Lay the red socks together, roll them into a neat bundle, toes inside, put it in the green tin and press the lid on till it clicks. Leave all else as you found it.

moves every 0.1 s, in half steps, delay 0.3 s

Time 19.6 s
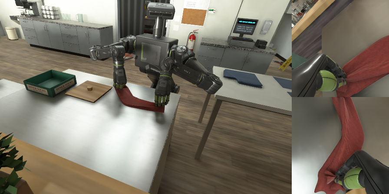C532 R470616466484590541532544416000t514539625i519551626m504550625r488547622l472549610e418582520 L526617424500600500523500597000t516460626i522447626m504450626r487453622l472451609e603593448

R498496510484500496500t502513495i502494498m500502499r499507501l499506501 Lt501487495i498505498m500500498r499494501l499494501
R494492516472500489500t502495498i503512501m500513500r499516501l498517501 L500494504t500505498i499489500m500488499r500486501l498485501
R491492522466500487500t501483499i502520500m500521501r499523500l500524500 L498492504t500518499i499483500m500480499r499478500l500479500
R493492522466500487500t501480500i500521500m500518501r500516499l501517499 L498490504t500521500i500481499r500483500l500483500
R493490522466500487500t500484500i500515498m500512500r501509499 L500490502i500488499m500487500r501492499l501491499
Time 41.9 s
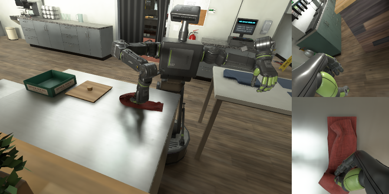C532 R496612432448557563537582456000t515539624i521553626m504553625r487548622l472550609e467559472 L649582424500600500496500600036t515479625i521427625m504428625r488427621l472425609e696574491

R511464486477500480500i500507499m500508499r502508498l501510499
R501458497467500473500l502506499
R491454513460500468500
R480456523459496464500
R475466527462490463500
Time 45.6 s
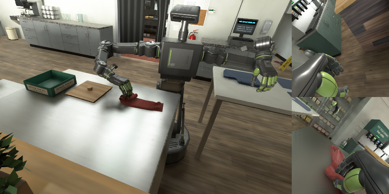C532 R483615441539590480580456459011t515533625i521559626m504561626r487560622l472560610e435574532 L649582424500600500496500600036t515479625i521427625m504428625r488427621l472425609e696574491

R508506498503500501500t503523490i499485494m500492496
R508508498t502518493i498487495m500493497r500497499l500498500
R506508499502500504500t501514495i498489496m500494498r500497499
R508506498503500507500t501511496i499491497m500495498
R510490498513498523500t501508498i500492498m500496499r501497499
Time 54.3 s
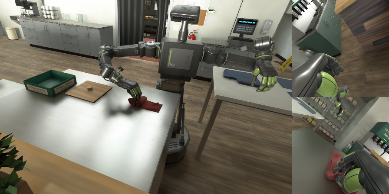C532 R496616434540590484584457466000t514543621i525554624m504559624r487556622l472557610e437579519 L649582424500600500496500600036t515479625i521427625m504428625r488427621l472425609e696574491

R510472498517498541500t504514495i497489496m501492498e507468459
R511464495521500548500t503511496i497491497m501493498r500498500
R511464495520500550500t503508497i499492497m501494498r500498500
R515470495520500550500t503505499i499494498m500495498l500499499
R521474492520502550500t502503500i500495499
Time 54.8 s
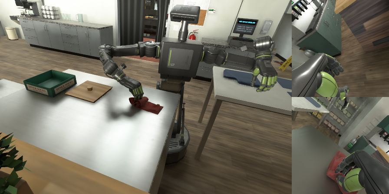C532 R498614434525596490590474465000t513543622i522556625m503559625r487553622l472554610e437576515 L649582424500600500496500600036t515479625i521427625m504428625r488427621l472425609e696574491

R524478491520500550500t502501500i499496499m500496499
R528482489521500548500t502501500i500497499r500499499e555454416
R541486483519500549500e571452411
R552492480519500549500t501501500i500498500r500499500e589454407
R559504479520500550500t501501500i500499500m500499500
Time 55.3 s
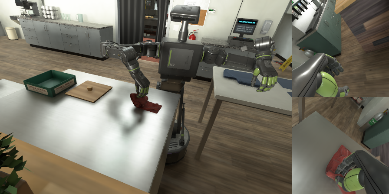C532 R501606432478597509590524464002t514540624i521556625m504557625r487551622l472553609e446566495 L649582424500600500496500600036t515479625i521427625m504428625r488427621l472425609e696574491

R556516478519498549500l500499500
R549526481515498537500m500499500r500499500
R540530486511500528500
R534534488508500523500t500501500
R529532491506498517500
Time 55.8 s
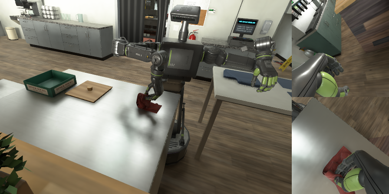C532 R513606427437573526568568472003t515538624i521555625m504556626r487550622l472552609e471556470 L649582424500600500496500600036t515479625i521427625m504428625r488427621l472425609e696574491

R518520496504498509500
R504504500501500502500
Rm500499500r500499500
hold
Ri500499500
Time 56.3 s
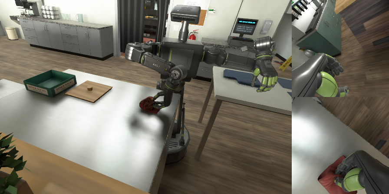C532 R521613424424557531553582479003t515537625i521555625m504555626r487550622l472552609e488559461 L649582424500600500496500600036t515479625i521427625m504428625r488427621l472425609e696574491

Rl501499500
R498498501
R496498500
Rt500503499
hold
hold
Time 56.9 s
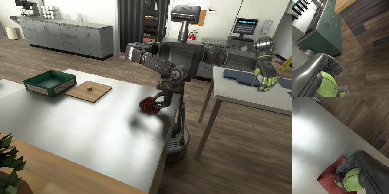C532 R521613424424557531553582479003t515537625i521555626m504555626r487549622l473551609e488559461 L649582424500600500496500600036t515479625i521427625m504428625r488427621l472425609e696574491

Ri500499500
R499496503t501500500i500501500m500501500r500502500l499502501
R503490501t500491501i500510501m500510501r499513501l497512502
R508484498498500496500t500481500i500519500m500521500r499524501l497524502
R514478496497500493500t500478499i500522499m500523499r500525500l500528500
R517470494492500484500t500484499i500517499m500515499r501516499
R517464494490500474500m500507499r501511499l502509498
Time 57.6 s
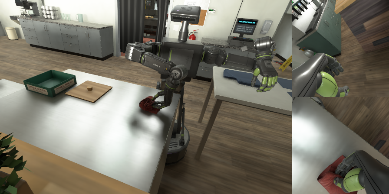C532 R522611423425558531554581478020t515529625i521563626m504564626r486561623l470562611e488558461 L649582424500600500496500600036t515479625i521427625m504428625r488427621l472425609e696574491

R508456498485500463500l502504499e451484523
R492448506480500454500e423486539
R475448512478502449500
R459462515476504445500
R446478517476506445500
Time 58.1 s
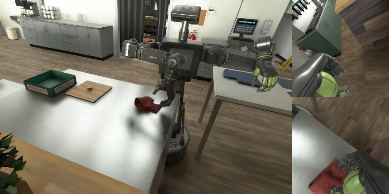C532 R526602422444580522574560470052t515513624i521580625m504580625r487580622l473583609e478555466 L649582424500600500496500600036t515479625i521427625m504428625r488427621l472425609e696574491

R435494517477508447500
R432506519477508447500
R432512521477508447500
R440524522477506447500
R449538522475504448500e452550609
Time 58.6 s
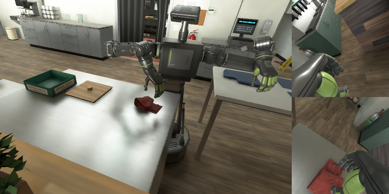C532 R514597424487599505590513458052t515513624i521580625m504580625r487581622l473583609e454563484 L649582424500600500496500600036t515479625i521427625m504428625r488427621l472425609e696574491

R458548520479502455500e469540592
R475548512485502469500e484526559
R489538505490500483500
R497518504
hold
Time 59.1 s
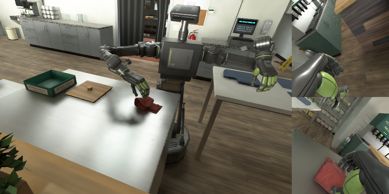C532 R502608429534592482582461458052t515513624i521580625m504580625r487581622l473583609e437578515 L649582424500600500496500600036t515479625i521427625m504428625r488427621l472425609e696574491

R501498502
hold
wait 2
R503498501
R504498503
hold
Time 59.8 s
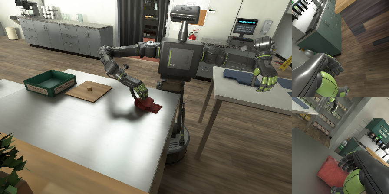C532 R501610429537591480581458459052t515513624i521580625m504580625r487581622l473583609e437579517 L649582424500600500496500600036t515479625i521427625m504428625r488427621l472425609e696574491

hold
hold
R498510501501500497500t500506500i500495500m500496500r500495500l500496500
R496520502t500513500i500488500m500488500r500488500l500489500
R498520501499498498500t500513500i500488500r500488500l500489500
R500514500497498499500t500511500i500488500m500488500r500487500l500489500
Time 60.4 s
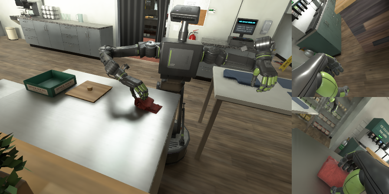C532 R502610429537591480581458459052t515513624i521580625m504580625r487581622l473583609e437579516 L649582424500600500496500600036t515479625i521427625m504428625r488427621l472425609e696574491

R503510501t500510500i500488500m500488500r500487500l500489500
R504506500t500510500i500489500m500488500r500492500l500488500
R506504499t500506500i499493500m500494500r500494500l500495500
R506506499t500505499i499495499m501495499l500496500
R504508498t501508497i499493498r500493500l500493500
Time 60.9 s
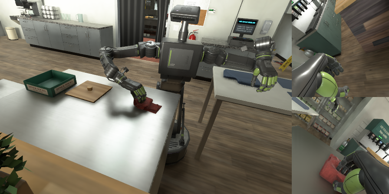C532 R502615429539590480581456460019t515530625i522564626m503564626r487562622l473566609e437581516 L649582424500600500496500600036t515479625i521427625m504428625r488427621l472425609e696574491

R504510498503500501500t502523491i499485495m501492497
R506510499t504534484i499480491m500489495
R506510499502500504500i499481492
R505512497t504528487i499482492
R507510497505498506500t504526488i499483493m501492497
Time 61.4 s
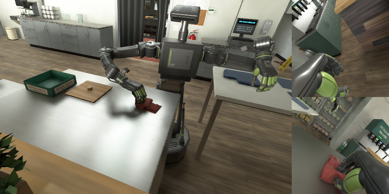C532 R503615428539590480580456460006t515537623i521558626m504559625r487555623l472555610e438582515 L649582424500600500496500600036t515479625i521427625m504428625r488427621l472425609e696574491

R508494498516498524500t503524490i500484494r500497499l500499500
R510480498523500540500t503521492i500485495m501493498
R511472495525500548500t502518493i500487495
R512468492524500551500t501516494i499488496m501494498r501497499l500499500
R514470491523500549500t501512496i499491497m500495499l500498500e537448420 Le499500498
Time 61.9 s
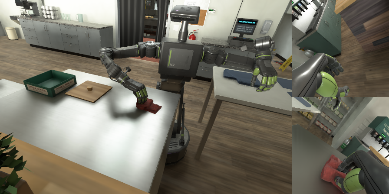C532 R505614428528595486585469458004t515538623i521558626m504557625r487553622l472554609e439578509 L649582424500600500496500600036t515479625i521427625m504428625r488427621l472425609e696574491

R520474491523500549500t500509497i499493498m500497499
R523478489523500549500t500507498i499494498
R531480485522500547500t500506499i499495499m500498500
R545486479522500547500t500505499i499496499
R560494472523500549500t500505499m500499500r500499500
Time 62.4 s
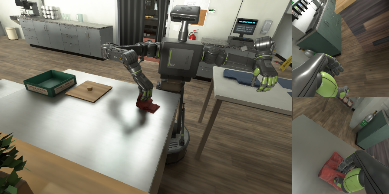C532 R507607426487599507589515456005t515536624i522556626m504556625r488551622l472552609e447568492 L649582424500600500496500600036t515479625i521427625m504428625r488427621l472425609e696575490

R563506470523498549500m500498499r500498500l500499500e630464414
R558518473522498547500t500505499i500497499
R549524477517500536500
R541530483512500525500t500504499
R532532487509498520500
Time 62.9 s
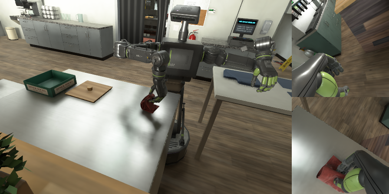C532 R518605420445579528571561465006t515534625i521556626m504555625r488550622l472551609e475557467 L649582424500600500496500600036t515479625i521427625m504428625r488427621l472425609e696575491

R527530487508498516500
R518518491m501499500
hold
R497498504500500500500
hold
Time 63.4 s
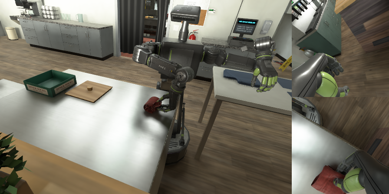C532 R529613415427557537551582475007t515533625i521555626m503555625r488549622l472551609e502561457 L649582424500600500496500600036t515479625i521427625m504428625r488427621l472425609e696575490

hold
hold
hold
hold
R496498502
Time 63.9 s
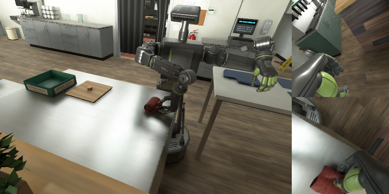C532 R530613415427557537551582475007t515533625i521555626m504555625r488549622l472551609e502561457 L649582424500600500496500600036t515479625i521427625m504428625r488427621l472425609e696575490

hold
hold
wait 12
R501492502i500498500
R504486500t500499499i500503500m499505500r499506501l499506501
R510482498496500497500t500489500i500515501m499515501r499515501l498517502
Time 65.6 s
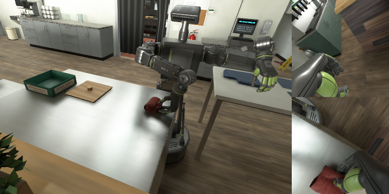C532 R529613415427557537551582475007t515533625i521555626m504555625r488549622l472551609e502561457 L649582424500600500496500600036t515479625i521427625m504428625r488427621l472425609e696575490

R513478494494500492500t500481500i500518500m500522500r499527501l499525501
R518472491492500484500t500482499i500521499m500516499r500526500l501525499
R520468491489500477500t500489499i500513499m500512499r501517499
R506458499482500467500l502508498
R488450508478500458500l501503499e405480528
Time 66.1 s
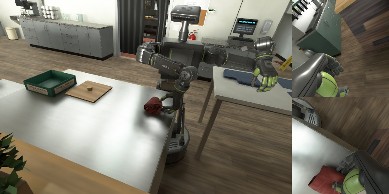C532 R532609413429561535555579473036t515521625i521570626m504572626r486569623l470571611e503560457 L649582424500600500496500600036t515479625i521427625m504428625r488427621l472425609e696575490

R474450515477500451500e389490537
R467458518476502449500e386506545
R449480524475504452500
R431500531475508452500
R421512535478508453500
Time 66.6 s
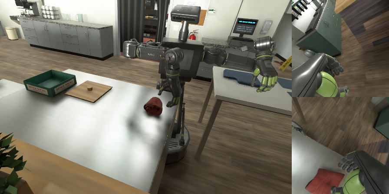C532 R531598414461590519581543460052t515513624i521580626m504580625r487581622l473583609e478556466 L649582424500600500496500600036t515479625i521427625m504428625r488427621l472425609e696574490

R425512533479508455500
R453506522485506474500
hold
hold
hold
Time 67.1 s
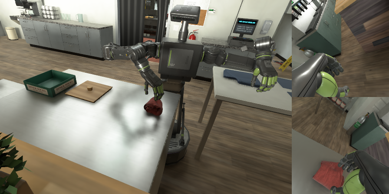C532 R515600420500600500586500450052t515513624i521580626m504580625r487581622l473583609e449569489 L649582424500600500496500600036t515479625i521427625m504428625r488427621l472425609e696575491

hold
R497498504
R495498504
hold
R499498503
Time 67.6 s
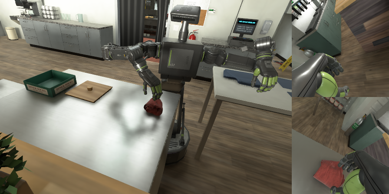C532 R515600420499600500586501450052t515513624i521580626m504580625r487581622l473583609e449569489 L649582424500600500496500600036t515479625i521427625m504428625r488427621l472425609e696575491

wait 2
R504500503499494498500t500489500i500511500m500512500r500512500l500511498
R511502504499490498500t500477500i500523500m500524500r500520500l499520494
R514502502500490500500t500477499m500523500r500523500l499519493
R514502502500490500500l500511495
R512502503500490500500i500504499
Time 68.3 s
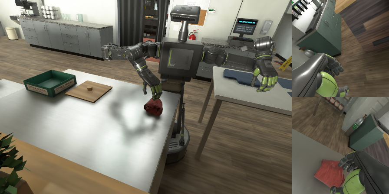C532 R516600421500600500588500452064t515508624i521586626m504587625r487587622l472589608e450570489 L649582424500600500496500600036t515479625i521427625m504428625r488427621l472425609e696575491

R512502503500488500500
R512500503500488500500
R512502503500490500500
R508508503
R502514504500498500500e499502498
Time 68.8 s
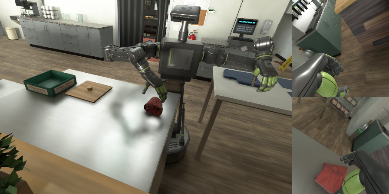C532 R520601421500600500592500462096t515489623i521605625m503605625r487606622l472604602e452571485 L649582424500600500496500600036t515479625i521427625m504428625r488427621l472425609e696575491

R499520503e497502504
R499524503
R499538503
R499550503
R498546501
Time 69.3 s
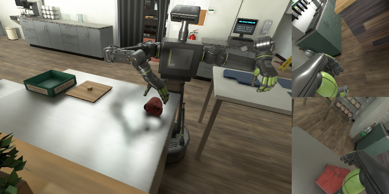C532 R522604421499600500594501465096t515489623i521605624m503605625r487606622l472604602e452571485 L649582424500600500496500600036t515479625i521427625m504428625r488427621l472425609e696574491

R496534502
R497518504
R499504503
hold
hold
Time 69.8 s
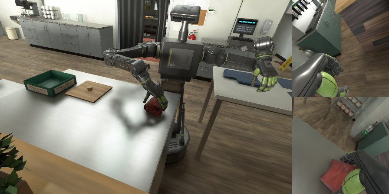C532 R521616421499600500594501465096t515489623i521605624m503605625r487606622l472604602e452576486 L649582424500600500496500600036t515479625i521427625m504428625r488427621l472425609e696574491

hold
hold
R500498500
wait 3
Rt500511501i500485501m501488500r500489500l500492505
hold
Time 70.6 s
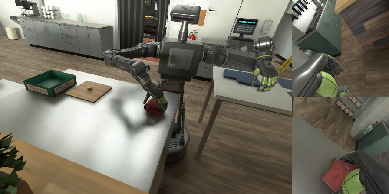C532 R522617421499600500594501465096t515489623i521605624m503605625r487606622l472604602e452577486 L649582424500600500496500600036t515479625i521427625m504428625r488427621l472425609e696574491

Rt500514501i500488500m500488500r500490499
Rt500511500i500490500m500488500r500490499l500494503
Rt500512500i500488500m500488500r500489500l500488503
Rt500511500i500488500m500488500r500488500l501482502
Rt500511500i500489500m500488500r500488500l501487501
Rt500510500i500489500m500488500r500488500l500489500
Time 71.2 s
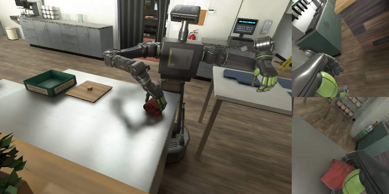C532 R522617421499600500594501465067t515505625i521586626m504588625r487590621l472594607e452577486 L649582424500600500496500600036t515479625i521427625m504428625r488427621l472425609e696574491

Rt500509500i500495500m500489500r500488500l500495500
Rt500509500i500495500m500495500r500495500l500496500
Rt500501499i500497499r500491500l500492500
Rt500506499i500492499m500497499r500491500l500490500
Rt501510498i500490499m500495499r500491500l500491500
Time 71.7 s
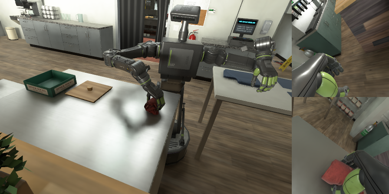C532 R522617421499600500594501465037t515519625i521571626m504570626r487572622l473575609e452577486 L649582424500600500496500600036t515479625i521427625m504428625r488427621l472425609e696574491

Rt501511498i500492499
Rt501510498i499494499m500496499r500496500l500497500
Rt500506499m500497500r500496500l500497500
Rt500502500
Rt500501500i500497500r500497500l500497500
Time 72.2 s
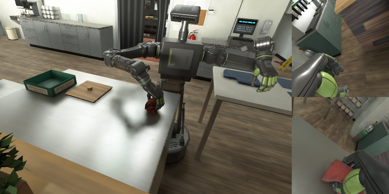C532 R522617421499600500594501465022t516528623i521563625m504565625r487562622l472564609e452577486 L649582424500600500496500600036t515479625i521427625m504428625r488427621l472425609e696574491

Rt500501500r500497499
Rt500501500l500498500
Rt500501500m500499500r500497499
Rl500499500
hold
Rt500502500
hold
Rt500502500
R499492503m500499500l500499500
R499482503
R498470501
